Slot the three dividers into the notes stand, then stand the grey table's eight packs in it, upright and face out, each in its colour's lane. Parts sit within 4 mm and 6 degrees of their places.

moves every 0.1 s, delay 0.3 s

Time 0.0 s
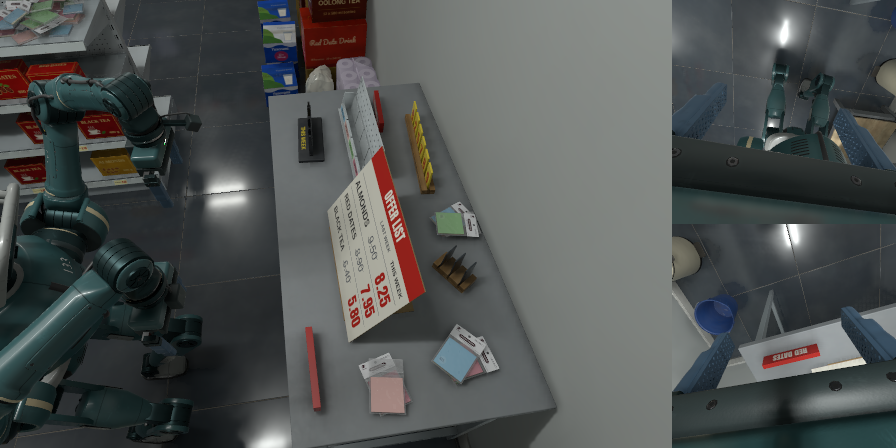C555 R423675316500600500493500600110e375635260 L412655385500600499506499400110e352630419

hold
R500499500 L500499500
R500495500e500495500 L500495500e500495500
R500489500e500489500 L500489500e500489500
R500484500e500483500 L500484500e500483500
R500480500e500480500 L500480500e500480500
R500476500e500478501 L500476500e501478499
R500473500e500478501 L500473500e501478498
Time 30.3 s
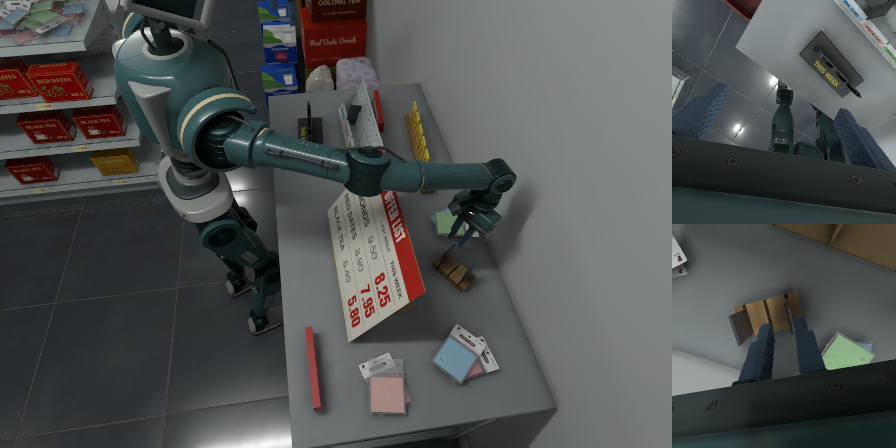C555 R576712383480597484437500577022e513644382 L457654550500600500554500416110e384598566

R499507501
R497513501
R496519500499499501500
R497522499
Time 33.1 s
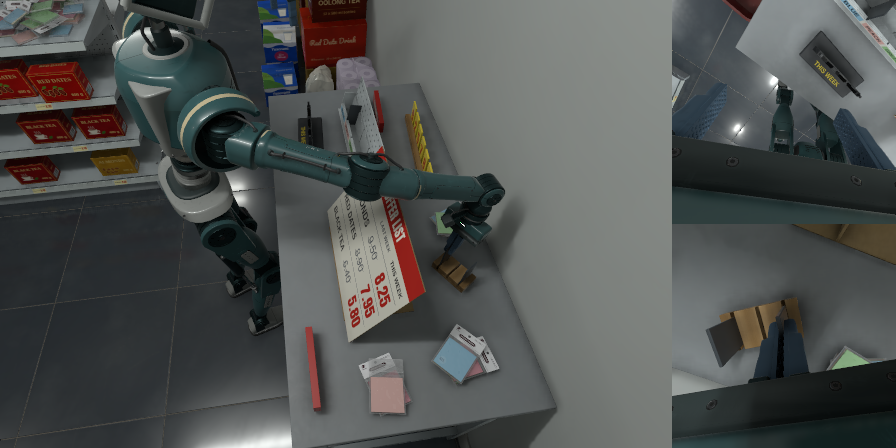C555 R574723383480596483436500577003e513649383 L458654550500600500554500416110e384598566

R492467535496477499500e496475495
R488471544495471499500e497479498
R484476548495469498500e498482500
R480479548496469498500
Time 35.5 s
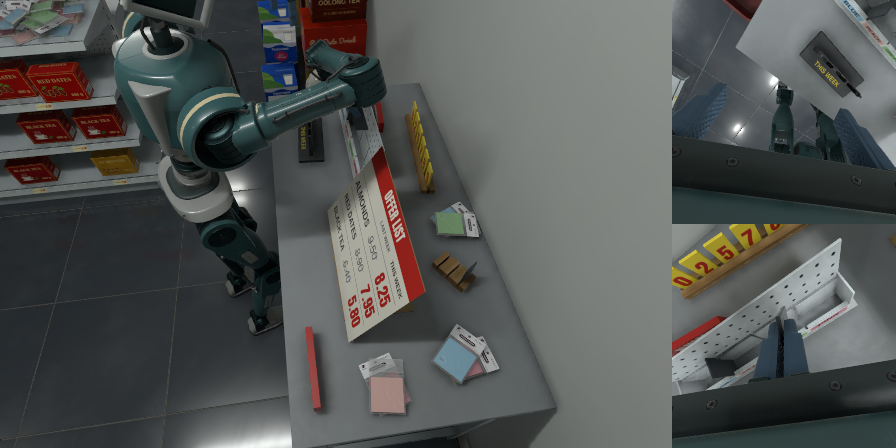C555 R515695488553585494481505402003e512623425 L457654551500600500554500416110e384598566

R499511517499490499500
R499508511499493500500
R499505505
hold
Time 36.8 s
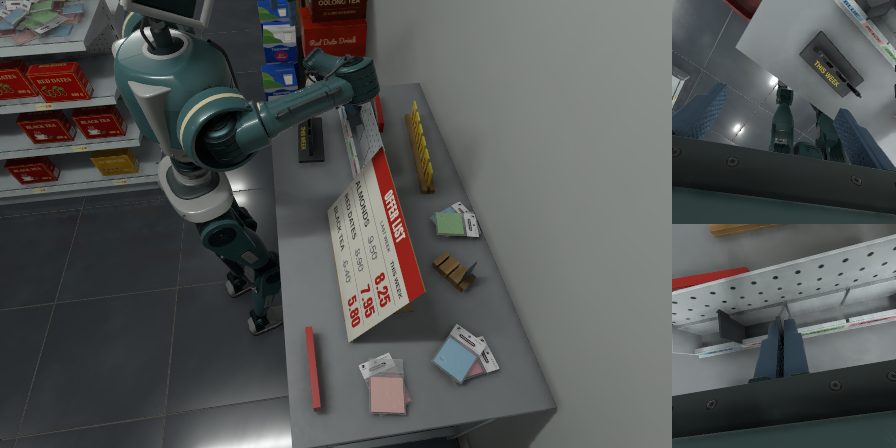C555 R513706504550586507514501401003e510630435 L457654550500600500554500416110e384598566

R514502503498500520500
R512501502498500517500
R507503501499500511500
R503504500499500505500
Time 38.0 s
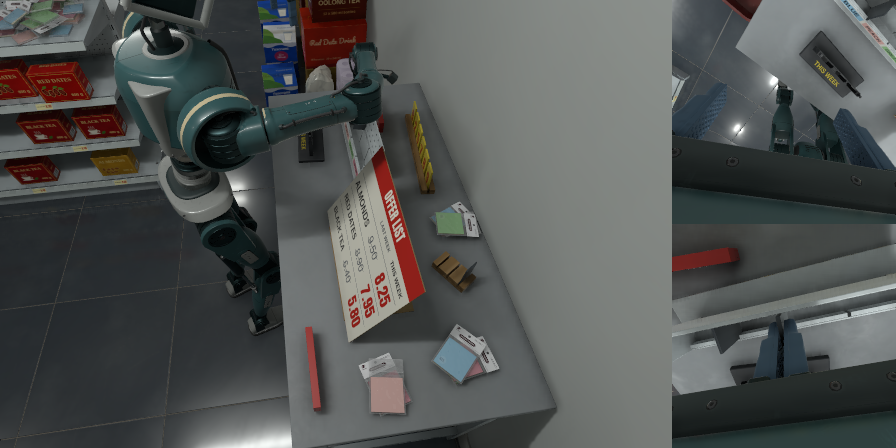C555 R522711505506600502513501401003e513640431 L457654550500600500554500416110e384598566

hold
R500505501
R499510501
R498514500
R498516500
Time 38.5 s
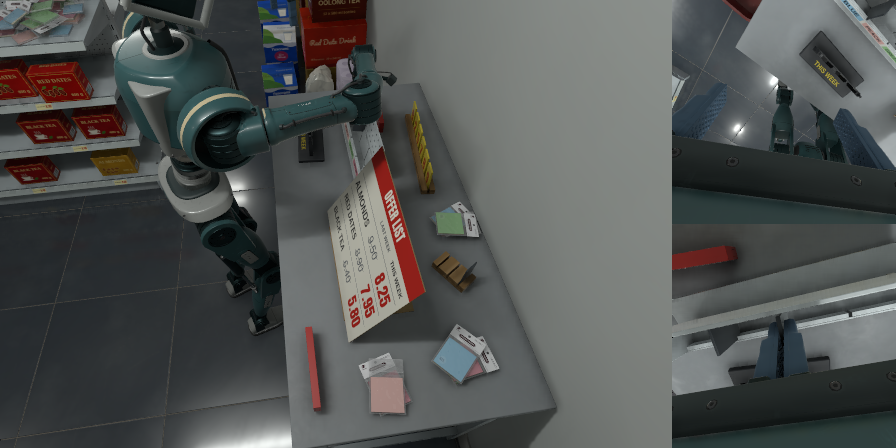C555 R521713505506600501513500401003e513640431 L457654550500600500554500416110e384598566

R497517500
R496515501
R496514501
R496513501
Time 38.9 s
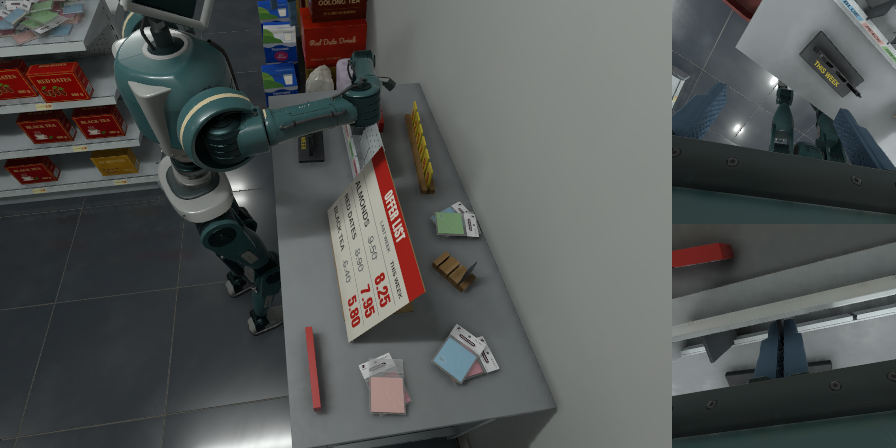C555 R521718505506600501513501401003e513643432 L457654550500600500554500416110e384598566

R497510501
R497508501
R498505501
hold
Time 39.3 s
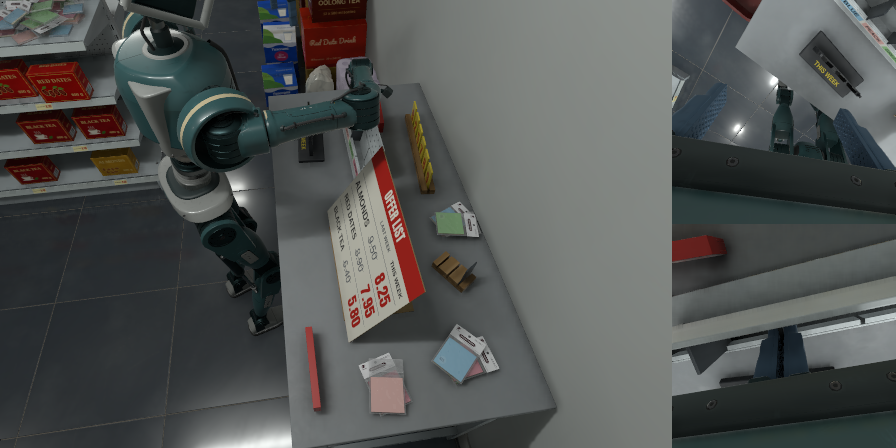C555 R519724505506600501513500401003e512646433 L458653550500600500554500416110e384598566

hold
R498504501500500501515
hold
hold
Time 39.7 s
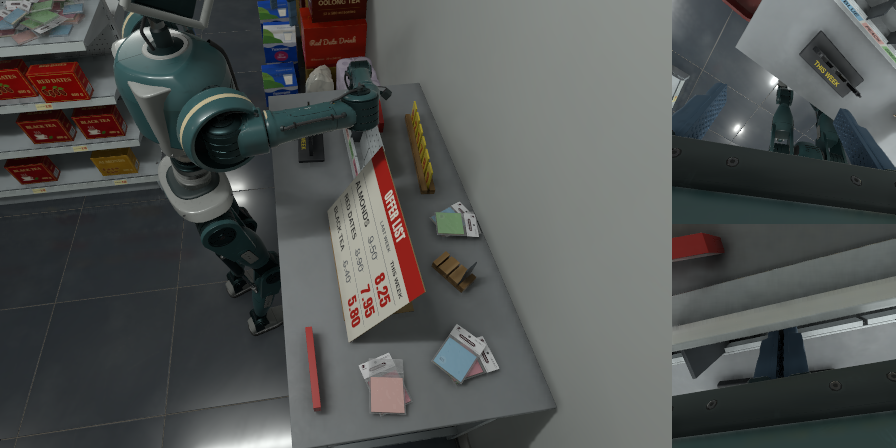C555 R519725505506600501513500401003e512647433 L457653550500600500554500416110e384598566

R501499499501500500500
R500497499
R498492499e501491499
R494484498
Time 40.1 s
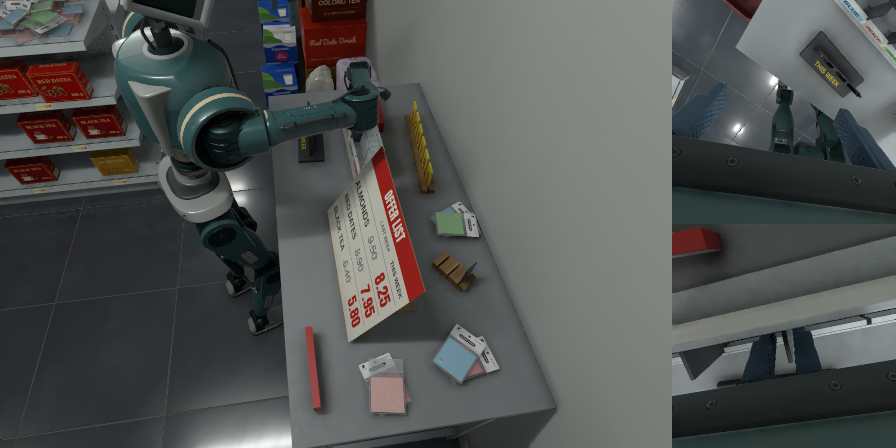C555 R518726505505600501513500401018e512647433 L457654551500600500554500416110e384598566

R491474494
R492466486500499499504
R496461476500497499500
R502462465500495499500
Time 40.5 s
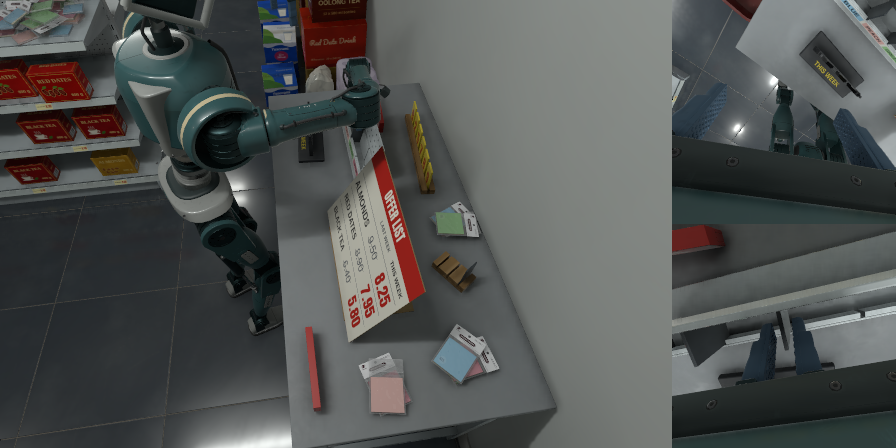C555 R517722504506600502513501401018e513644432 L457654551500600500554500416110e384598566

R509465455500494499500
R516470450501494498500
R520475450501494498500
R524480450500494498500
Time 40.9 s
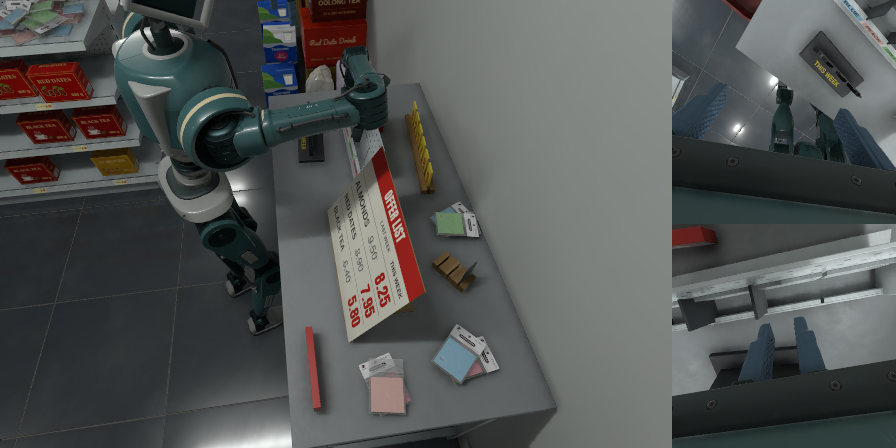C555 R516706493507600503518501402022e515635421 L457654551500600499554500416110e384598566

R529483448500494499500
R533487447500494498500e489499446
R536491446501494498500e486501450
R537495447501494498500
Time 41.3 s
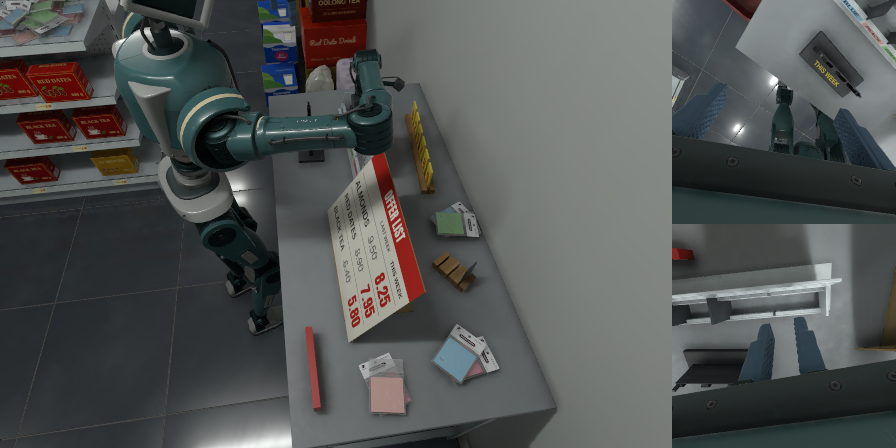C555 R525696472510599505527502404022e515630398 L457654550500600499554500416110e384598566

R539497448500494498500
R540500449500494498500
R540503449501494498500
R540506449501494497500
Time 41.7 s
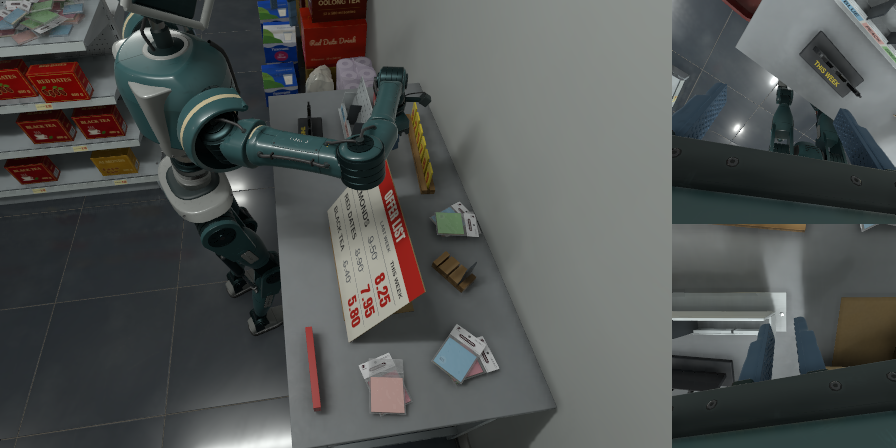C555 R538692452512599507534503406022e510631376 L457654550500600500554500416110e384598566

R540508450500494497500e488505481
R539509450500494497500
R537510450501494498500
R534513450501494498500
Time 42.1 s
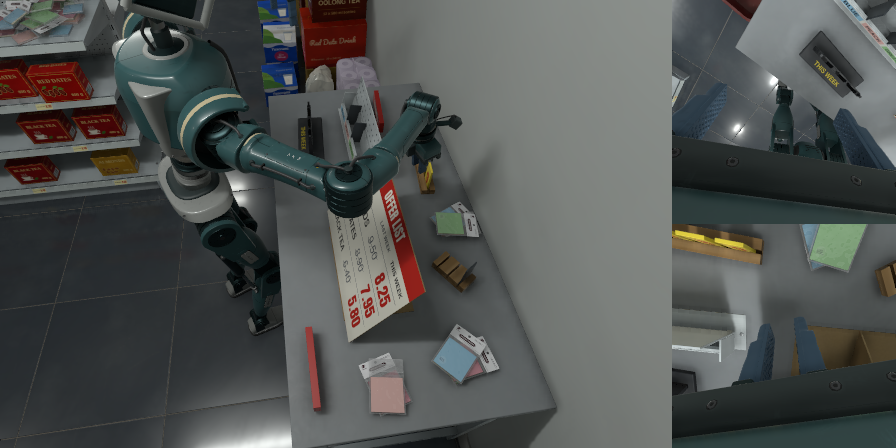C555 R557694428515598510543502410022e504636364 L457653550500600500554500416110e384598566

R532514452501494497500
R529515453500494497500
R526516452500494497500
R523517450501494497500
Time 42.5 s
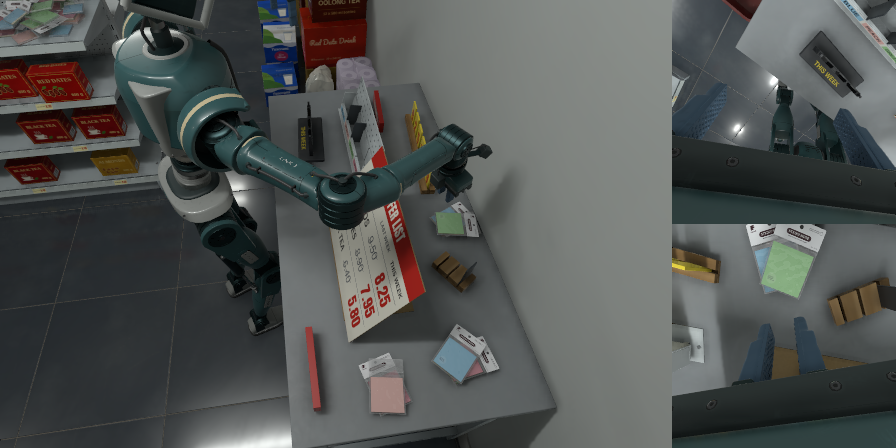C555 R572699407516598512551502414022e501638359 L457654550500600500554500416110e384598566

R519517451501494497500
R514516455501495498500
R510515462500495498500
R507511471500496498500
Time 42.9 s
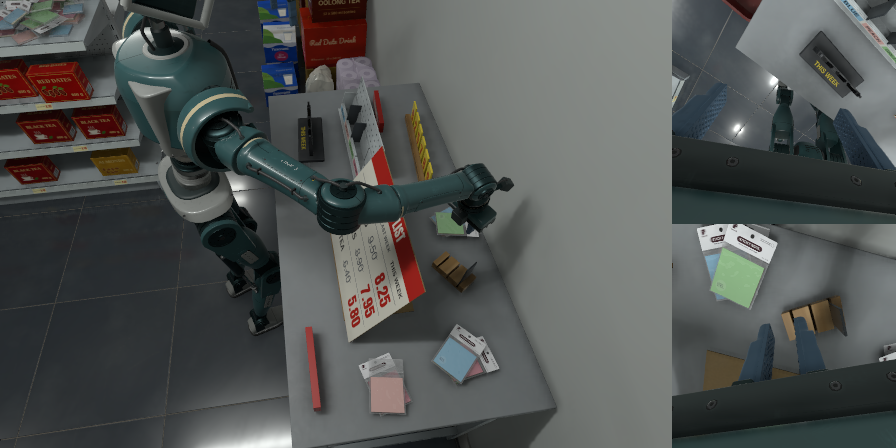C555 R582705386519597515558501419022e500641358 L457654550500600500554500416110e384598566

R504508480500497498500
R502504488
hold
hold
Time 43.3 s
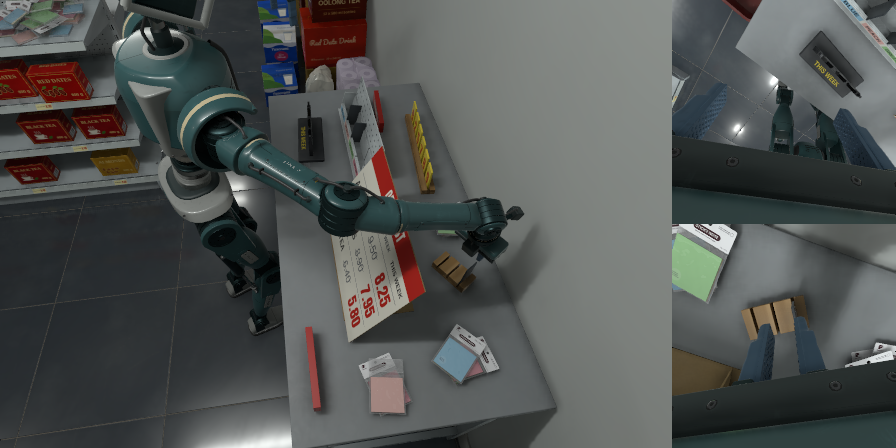C555 R586711372520596517563501423022e501644359 L457654550500600500554500416110e384598566

hold
R500504500
R501508501
R501514501499500501500
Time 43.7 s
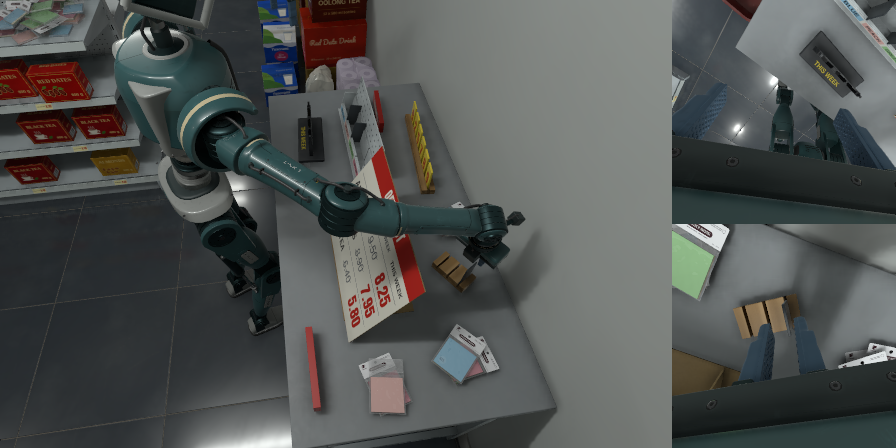C555 R586712370521596517564500423022e501645359 L457654550500600500554500416110e384598566

R502518502
R502522502e507505510
R501523501
R501522500
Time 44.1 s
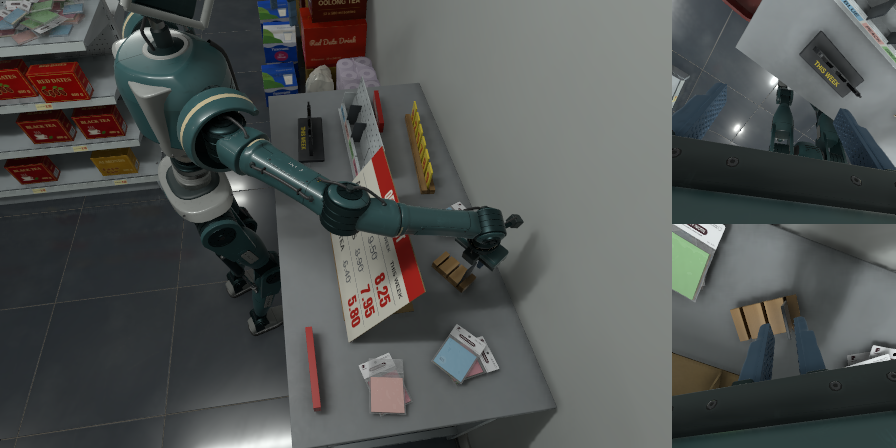C555 R587716370520597516564500423022e502646360 L457654550500600500554500416110e384598566

R500520500
R500515500
R500510500
R500505500
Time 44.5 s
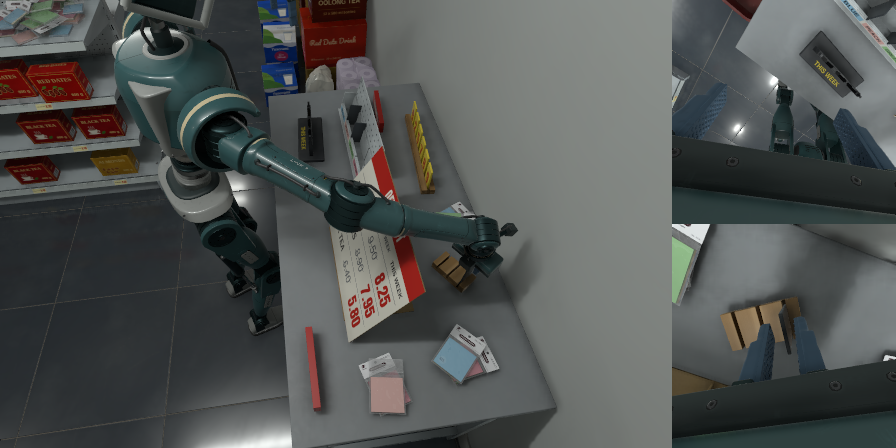C555 R587725370520597516564500423022e504649364 L457654550500600500554500416110e384598566

hold
hold
R500500500500500500478
hold
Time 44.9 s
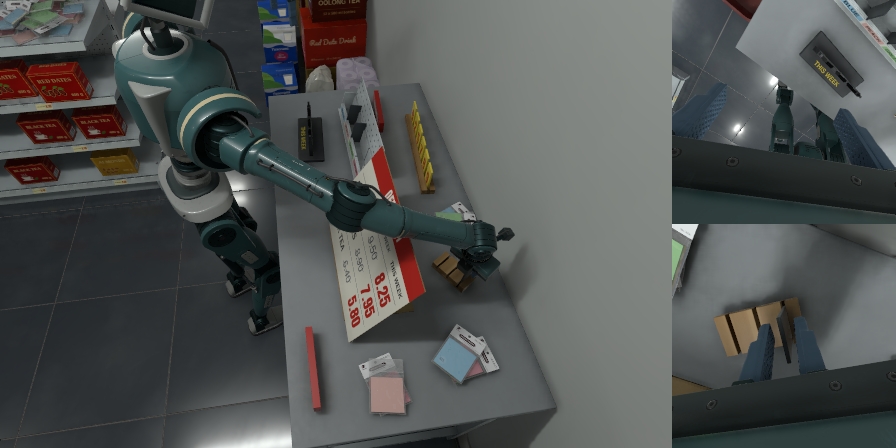C555 R587729371520597516564500423022e505651366 L457654550500600500554500416110e384598566

hold
hold
hold
hold
R500496500
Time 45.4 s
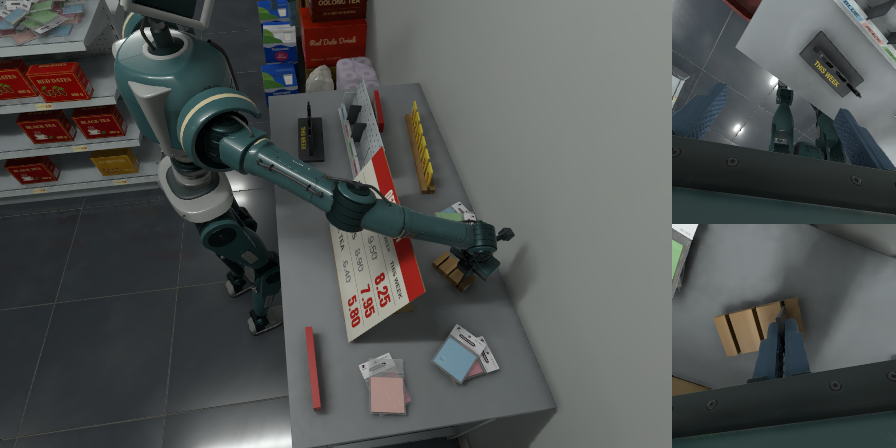C555 R587729370520597516564500423004e505651366 L457654550500600500554500416110e384598566

R500492500
R500484500
R500476500
R499467502
R496462506500501500500
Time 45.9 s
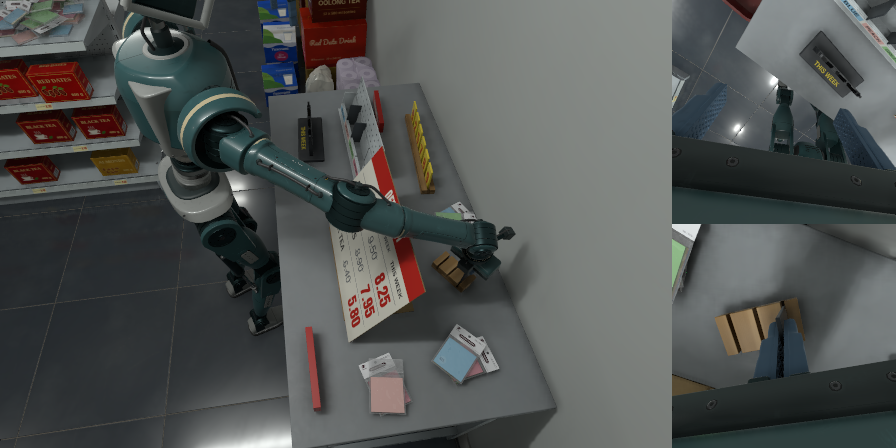C555 R587728371520597516564500423003e505650365 L458654550500600500554500416110e384598566

R490463515501502499500
R483469526501503499500
R477478536501504498500
R474483544501505498500
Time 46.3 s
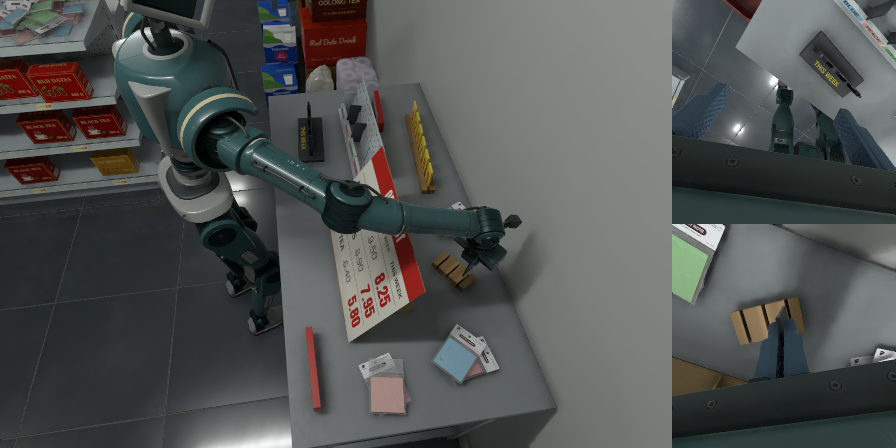C555 R587715372520597516564500423003e502645361 L458654550500600500554500416110e384598566

R471485549502506497500
R469483552502506497500
R468481553502506498500
R468479553502506498500
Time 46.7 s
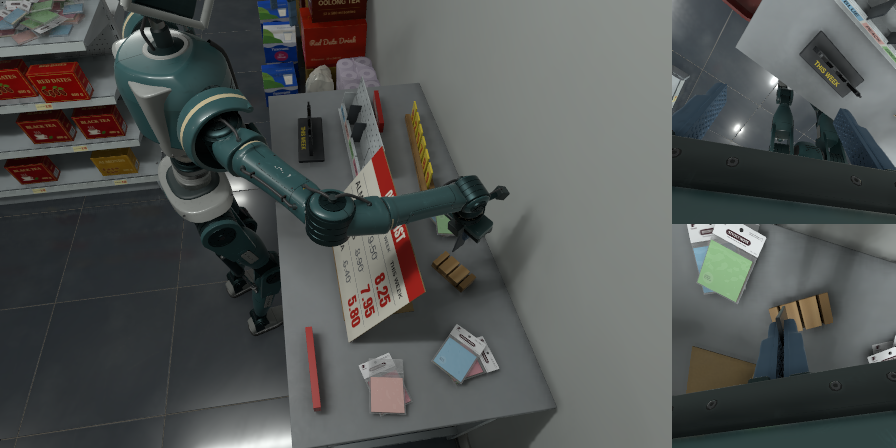C555 R578704385524596516559498419003e495642352 L457654550500600500554500416110e384598566

R469479553502506498500
R469478553502505498500e509491510
R469478553501505498500e514488515
R469478552501506497500e517488519
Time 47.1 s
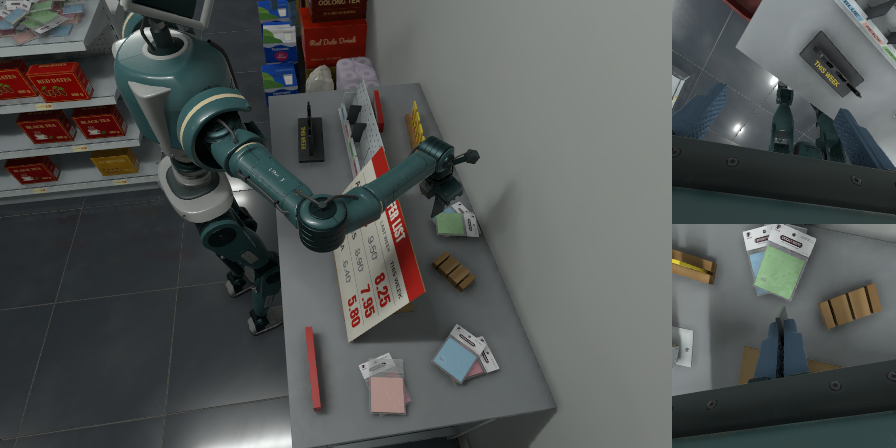C555 R565696407530594516551498414003e492641349 L457654550500600500554500416110e384598566

R469481552501506497500e520487525
R469481553502506497500
R468484552502507497500
R468487552502507497500
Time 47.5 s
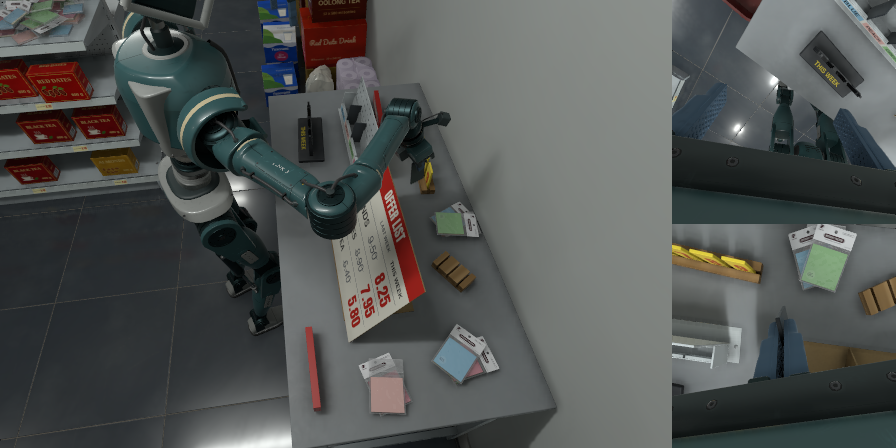C555 R554688426534593515545498411003e497637355 L457654550500600500554500416110e384598566

R468493551502507497500e522484548
R468499550502507497500e519483552
R469507546502507497500
R471515541502507496500
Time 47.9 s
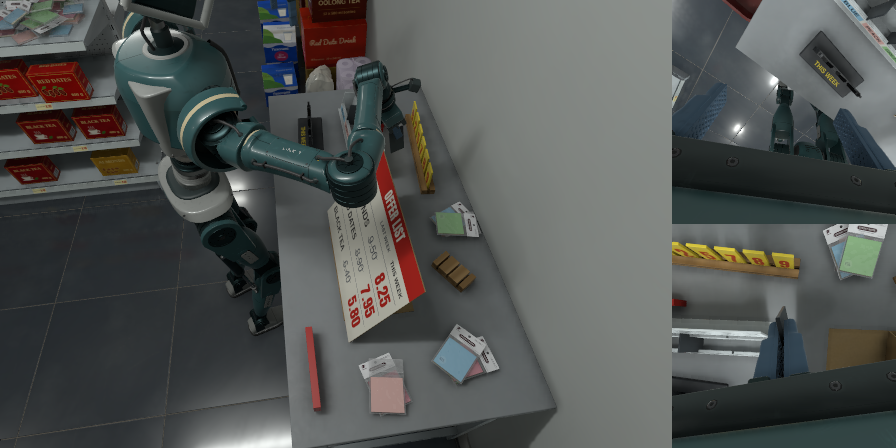C555 R540681449540590514537498407003e507631369 L457654550500600500554500416110e384598566

R474524533502507496500
R477531526502507497500
R481535519502506498500
R486536512501505498500
